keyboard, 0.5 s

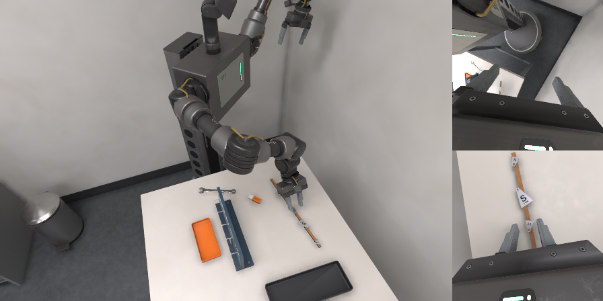R 203 980 565, 17 90 -39, -92 0 -40, 38. L 248 590 1185, -26 96 -7, 88 27 40, 110. Base. Camera 1029, -6 74 67, 100 8 0

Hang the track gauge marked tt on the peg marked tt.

R> d2 f27 s9 e1 x6
